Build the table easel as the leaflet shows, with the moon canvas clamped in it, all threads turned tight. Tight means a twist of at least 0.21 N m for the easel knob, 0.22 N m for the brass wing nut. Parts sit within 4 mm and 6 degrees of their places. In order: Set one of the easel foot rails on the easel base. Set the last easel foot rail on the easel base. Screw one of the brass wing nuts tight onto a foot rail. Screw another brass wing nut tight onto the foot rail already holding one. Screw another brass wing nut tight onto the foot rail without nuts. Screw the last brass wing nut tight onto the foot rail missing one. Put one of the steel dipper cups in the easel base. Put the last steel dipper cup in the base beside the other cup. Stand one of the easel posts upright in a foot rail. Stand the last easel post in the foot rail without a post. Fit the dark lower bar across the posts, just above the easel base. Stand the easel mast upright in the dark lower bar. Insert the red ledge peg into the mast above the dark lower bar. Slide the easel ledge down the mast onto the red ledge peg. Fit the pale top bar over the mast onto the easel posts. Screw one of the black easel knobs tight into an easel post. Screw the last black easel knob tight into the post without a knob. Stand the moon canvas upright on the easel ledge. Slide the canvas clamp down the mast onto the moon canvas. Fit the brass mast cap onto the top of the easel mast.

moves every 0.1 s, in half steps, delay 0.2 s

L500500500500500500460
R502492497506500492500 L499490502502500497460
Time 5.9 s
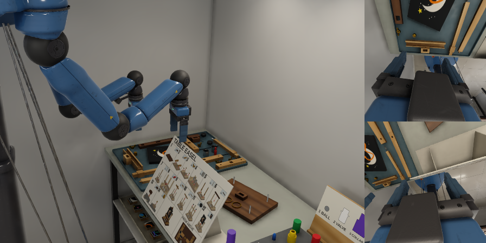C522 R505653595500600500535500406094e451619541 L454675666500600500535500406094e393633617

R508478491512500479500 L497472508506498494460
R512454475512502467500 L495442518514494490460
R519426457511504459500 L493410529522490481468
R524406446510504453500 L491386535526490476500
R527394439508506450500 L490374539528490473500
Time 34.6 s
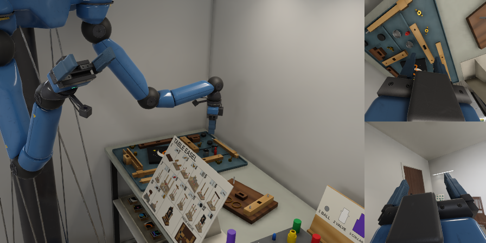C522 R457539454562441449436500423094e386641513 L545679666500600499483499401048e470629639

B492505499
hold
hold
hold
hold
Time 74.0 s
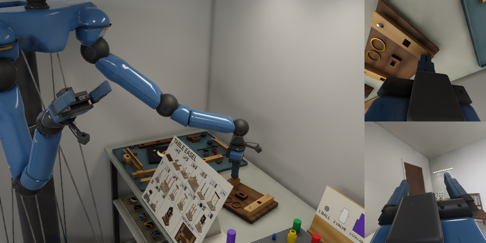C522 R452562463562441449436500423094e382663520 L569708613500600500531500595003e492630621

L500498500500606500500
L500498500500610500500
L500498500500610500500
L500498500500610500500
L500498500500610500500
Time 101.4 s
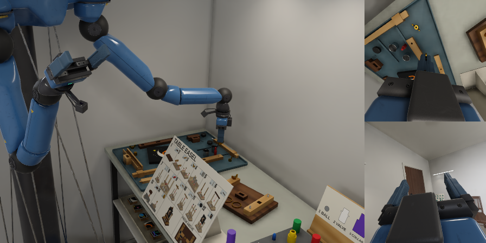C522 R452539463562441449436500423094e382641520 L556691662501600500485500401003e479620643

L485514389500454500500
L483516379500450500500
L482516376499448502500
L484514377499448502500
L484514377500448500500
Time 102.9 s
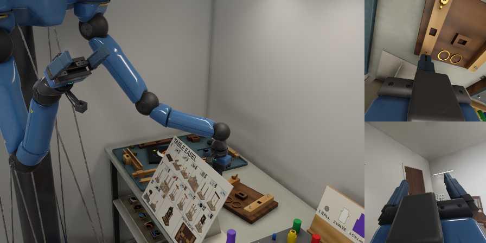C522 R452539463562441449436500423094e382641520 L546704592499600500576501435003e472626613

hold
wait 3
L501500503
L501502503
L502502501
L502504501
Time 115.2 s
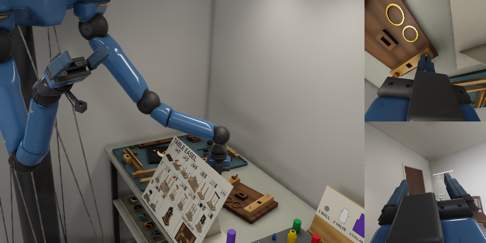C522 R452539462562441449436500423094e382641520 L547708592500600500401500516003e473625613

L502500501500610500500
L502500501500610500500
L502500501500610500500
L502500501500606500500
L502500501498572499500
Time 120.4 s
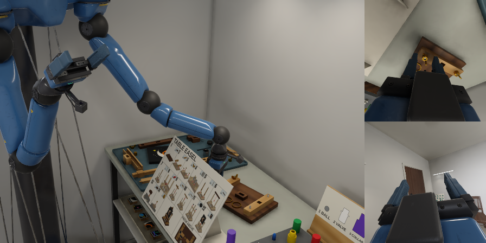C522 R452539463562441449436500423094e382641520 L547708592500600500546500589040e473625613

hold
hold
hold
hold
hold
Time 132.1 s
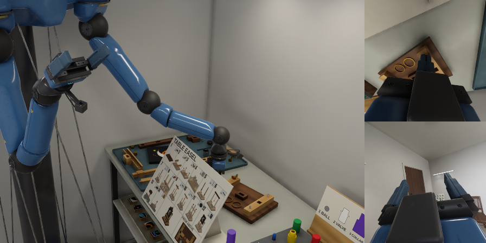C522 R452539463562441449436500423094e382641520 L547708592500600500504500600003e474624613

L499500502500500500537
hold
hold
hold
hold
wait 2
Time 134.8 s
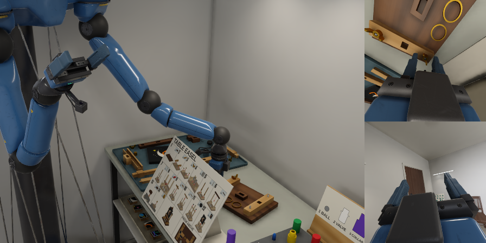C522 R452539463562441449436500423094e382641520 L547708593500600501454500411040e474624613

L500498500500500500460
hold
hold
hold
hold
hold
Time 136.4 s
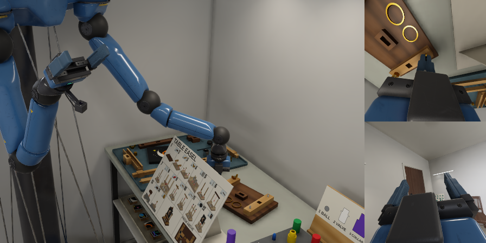C522 R452539462562441449436500423094e382641520 L547708592500600500401500514003e474624613

L500500500500600500500
L500500500500600500500
L500500500500586500500
L500500500500548500500
hold
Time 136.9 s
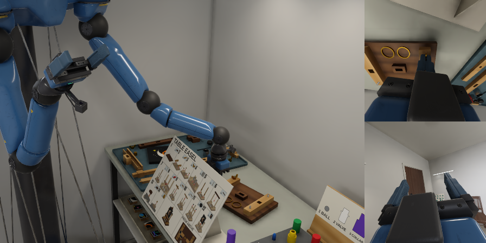C522 R452539463562441449436500423094e382641520 L547708592500600500452500588003e473625613

L500500500500500500500
hold
hold
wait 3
L500500500500510500500
L500500500500516500500
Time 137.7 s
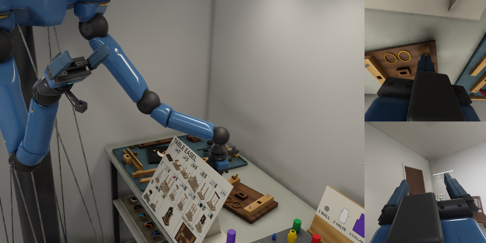C522 R452539463562441449436500423094e382641520 L547708592500600500462500592003e473625613

L500500500500514500500
hold
hold
hold
hold
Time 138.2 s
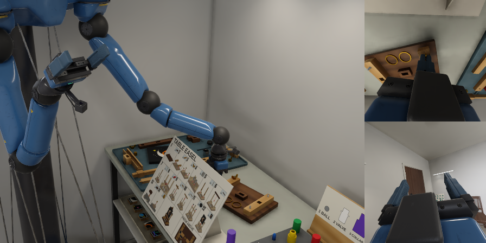C522 R452539463562441449436500423094e382641520 L547708592500600500468500595004e473625613

hold
hold
L500500500500504500537
hold
hold
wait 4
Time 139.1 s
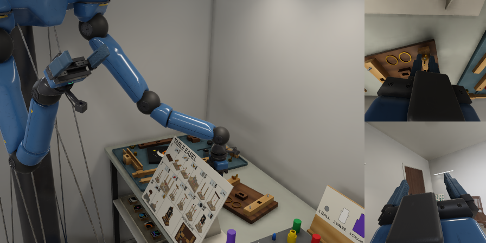C522 R452539463562441449436500423094e382641520 L547708592500600500469500595027e473625613

hold
L500492500
L500482500
L496474505500496500500
L493466512500490500500
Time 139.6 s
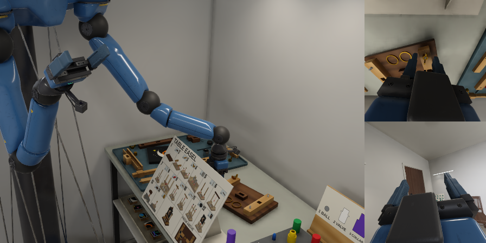C522 R452539463562441449436500423094e382641520 L547708592500600500469500595041e473625613

L480470531500476500500
L464484558500456500500
L448496584500436500500
L435502603500420500500
L429502611500414500500
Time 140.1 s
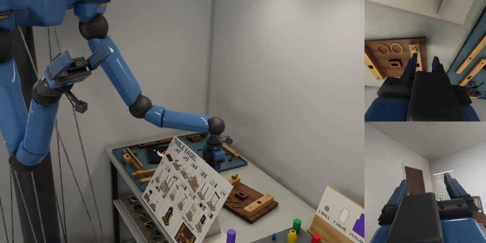C522 R452539462562441449436500423094e382641520 L543701599501600500451500587041e465631617

L429502613499412502500
L429502613499412502500
L429502613500412500500
L429502613502412501500
L431502612501412503500
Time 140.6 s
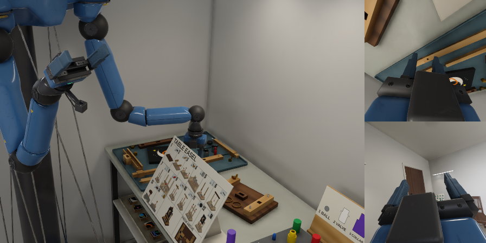C522 R452539463562441449436500423094e382641520 L522701632501600499402501518041e444641628

L431502612502412501500
L430502614502412501500
L430502614500412500500
L430502614500412500500
L430502614501412503500
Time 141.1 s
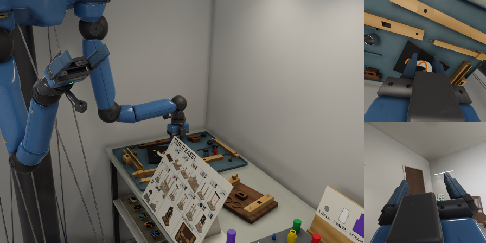C522 R452539463562441449436500423094e382641520 L503701663501600500421500439041e429644632

L430502614501412503500
L432502610502416501500
L437502603502422501500
L450502585502436501500
L466502557501456503500
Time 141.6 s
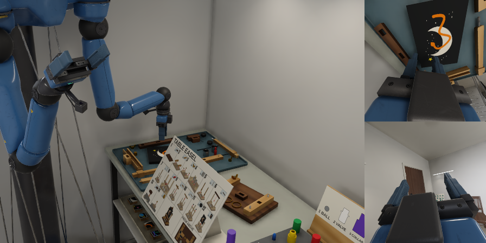C522 R452539463562441449436500423094e382641520 L485702691501600499484499401041e427644636

L481500533502476501500
hold
hold
hold
hold
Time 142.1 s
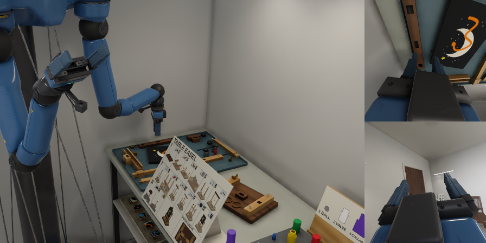C522 R452539463562441449436500423094e382641520 L477702704501600500520500402041e428643640

B500496500
B501485500
L498498499 B502470501
B503460501
B503458501
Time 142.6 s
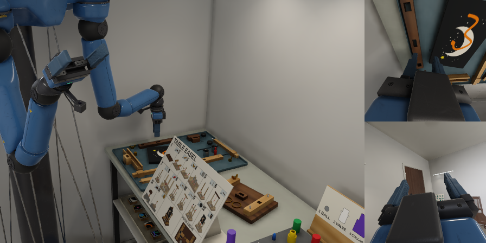C522 R452539462562441449436499423094e381641518 L476703703500600500519500402041e427643638

B502464500
B501478500
hold
hold
hold
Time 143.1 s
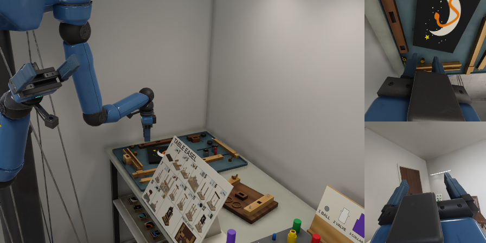C522 R440540439562441448436501423094e372641500 L466700683501600501519501402041e418643621

hold
hold
hold
hold
hold
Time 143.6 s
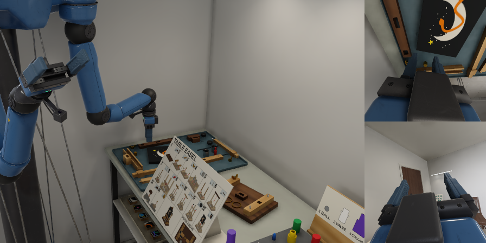C522 R443539445563441449437500423094e373641502 L467702687500600500520500402041e419643622

hold
hold
L490504507500496500479
L474506510500490500500
L449512521500484500500
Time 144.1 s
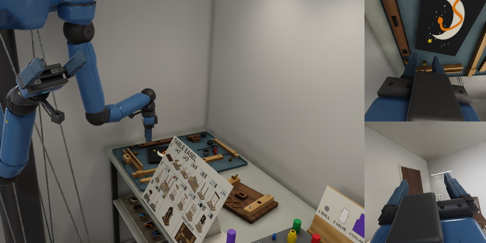C522 R443539445563441449437500423094e372641501 L467702686500600500520500402041e418643622

L433520534500478500500
L426526539500474500500
L429528541499474502500
L449528530501480503500
L470524518502488501500
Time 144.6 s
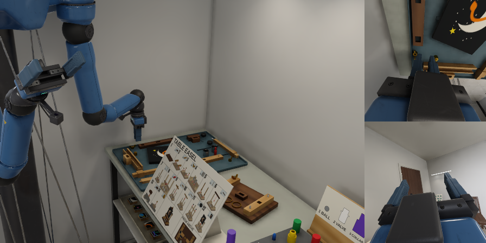C522 R442539444562441449437500423094e372641501 L451707694501600500538499408020e416643622

L487518505
L496514500
L500508500
hold
hold
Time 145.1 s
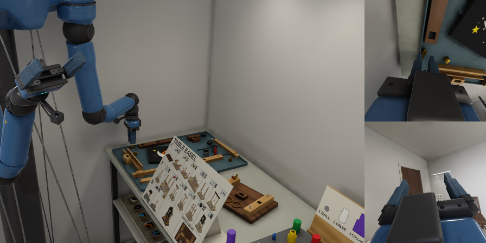C522 R443539444563441449437500423094e372641501 L445713697500600500545500411020e415643624

hold
hold
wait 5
L501498498
hold
hold
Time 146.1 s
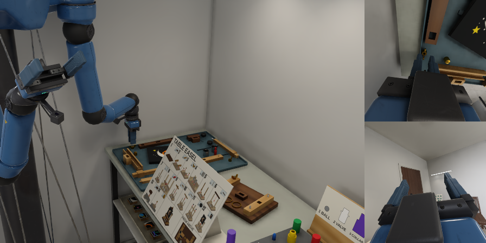C522 R443539444563441449437500423094e372641501 L445713697500600500545500411020e415643624

L498500499
L500502500
L501512503
L500520504
L500524504
L500524504
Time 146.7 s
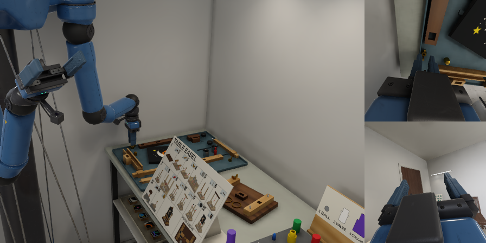C522 R443539444563441449437500423094e372641501 L445715697500600500545500411020e415643624

L501514503499500502500
hold
hold
hold
L498500499500500500481
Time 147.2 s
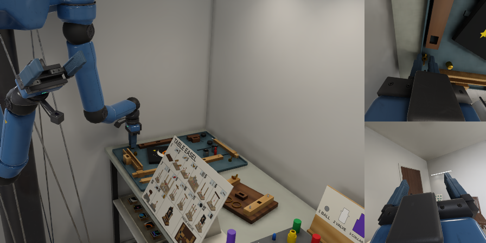C522 R443539444563441449437500423094e372641501 L445719698499600500545500411020e416642626

hold
hold
hold
hold
hold
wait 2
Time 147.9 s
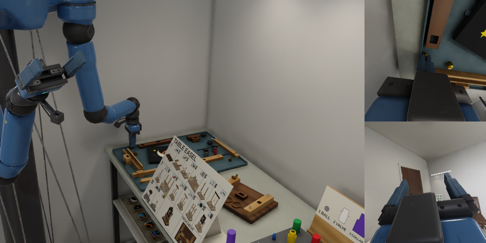C522 R443539444563441449437500423094e372641501 L445719698499600500545500411003e416642626

L500494500
L500484500
L505476498
L511472494500504500500
L529470484500510500500
L553472469500518500500
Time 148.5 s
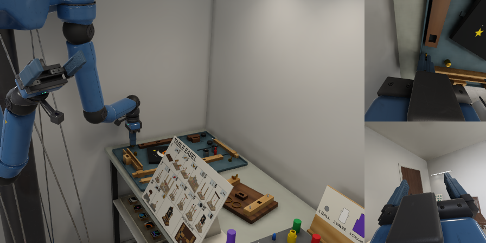C522 R443539444562441449437500423094e372641501 L446715698499600500545500411003e416643625

L570472461500524500500
L576472457498526499500
L567478462498522499500
L546484475501516498500
L524492486499510497500
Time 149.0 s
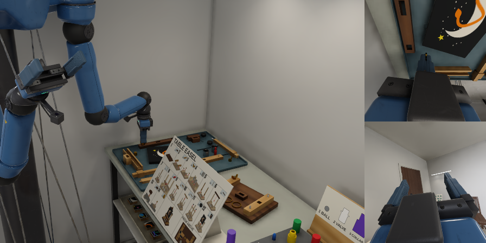C522 R443539444562441449437500423094e372641501 L462707689499600500527500404003e418643623

L509496495498504499500
hold
hold
hold
L500500500 B502499500
B507498500
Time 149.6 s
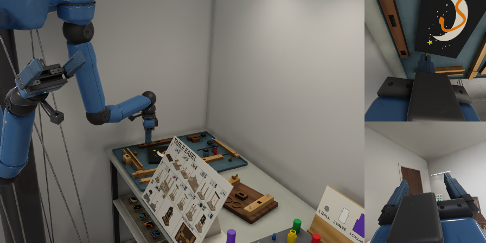C522 R443539444562441449437500423094e372641501 L467706686500600500521500402003e419643622

B513498500
B520498500
B527498500
B532497500
B534496500
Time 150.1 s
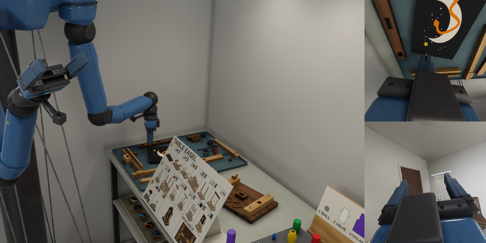C522 R446539441562441449437500423094e376641498 L471706683500600500521500402003e423643619

B536496500
B537496499
B536496499
B533497500
B530497501
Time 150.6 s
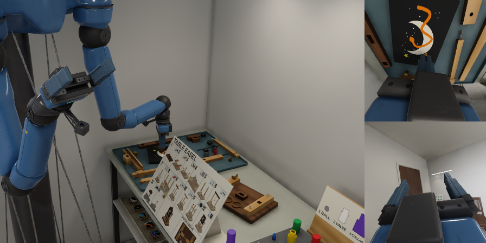C522 R462539429562441449436500423094e392641486 L487706671500600500521500402003e439643607

B525498500
B519498500
B513499500
B506499500
hold
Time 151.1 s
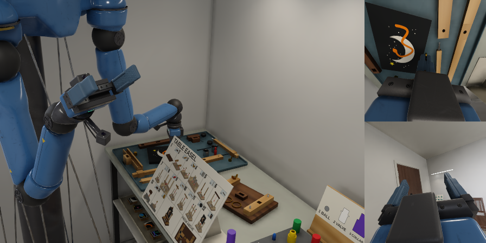C522 R475539419563441449436500423094e404641477 L500706661499600500521500402003e451643598

hold
hold
hold
hold
hold
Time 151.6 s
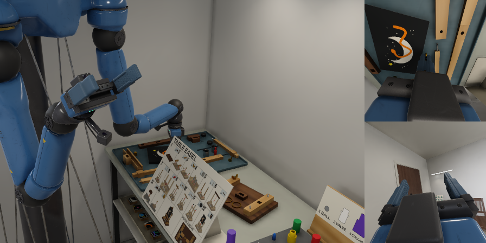C522 R475539419562441449436500423094e405641476 L500706661500600500521500402003e452643597

hold
hold
hold
L507492488500498500500
L521484472500494500500
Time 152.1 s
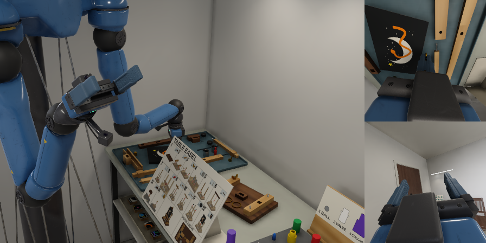C522 R476539418562441449436500423094e405641476 L501706660500600500521500402003e452643597

L539472447500488500500
L555460426500484500500
L566454411500482500500
L571450404498480499500
L571448403498480499500
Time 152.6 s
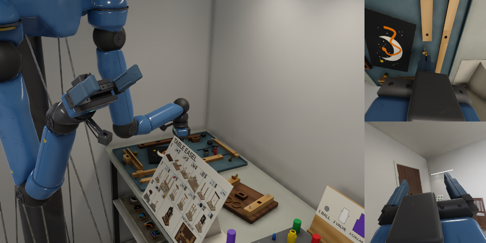C522 R476539419562441449436500423094e405641476 L507701652500600500527500404003e452643593

L573446403498480499500
L575448404498480499500
L574452402498480499500
L574466402498480499500
L574484402498478499500
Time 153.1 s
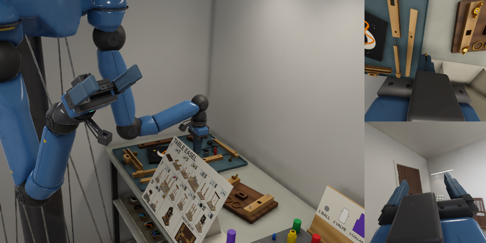C522 R476539419562441449436500423094e405641476 L528686623500600500546500411003e457643590

L575508400500478500500
L577528400500480500500
L577540400498480499500
L577544399498478499500
L577544399499478497500
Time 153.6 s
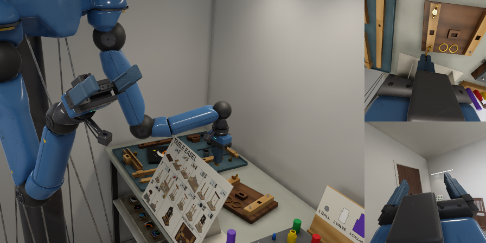C522 R476539418562441449436500423094e405641476 L547683598499600501561501421003e471640587

L577542400499480497500
L572540405499480497500
L565538413498482499500
L549534434498486499500
L533528460499490497500
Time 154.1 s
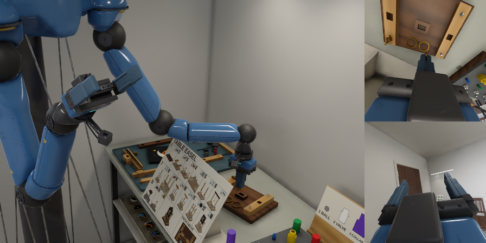C522 R476539419562441449436500423094e405641476 L567695571499600500576501435003e490630578

L515524480
L504518495
L499508502500500500500
L499502502
hold
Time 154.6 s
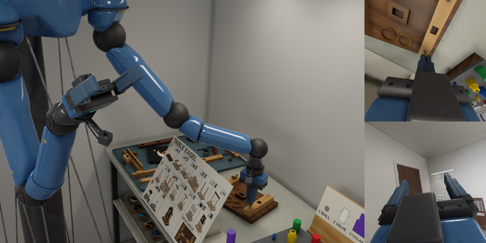C522 R476539418562441449436500423094e405641476 L577704558500600500582500442003e502621572

hold
hold
hold
hold
hold
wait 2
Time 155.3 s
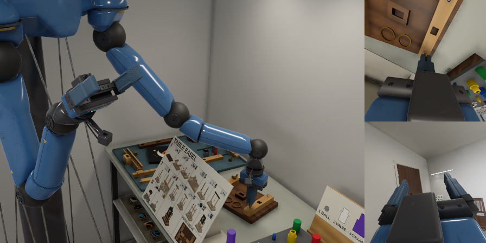C522 R476539419562441449436500423094e405641476 L577704558500600500582500442003e502621572

hold
L501500503
L501500507
L501500507
L501500507
L502500505
L501504503
L500506500
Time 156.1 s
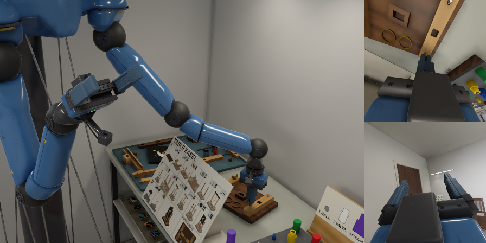C522 R476539419562441449436500423094e405641476 L577705559500600500582500442003e503620573

L500506500
L500508500
L499508502
L499512502
L499516502
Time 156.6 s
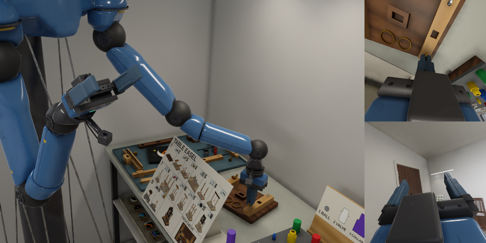C522 R476539418562441449436500423094e405641476 L578706560500600500582500442003e504619573

L502502501
hold
hold
L497492501
hold
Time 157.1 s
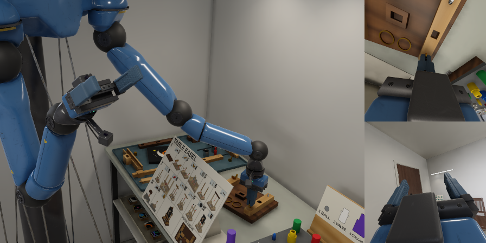C522 R476539418563441449436500423094e406641476 L578707560500600500582500442003e504619573

hold
hold
L497506501
L497510501
L496514500
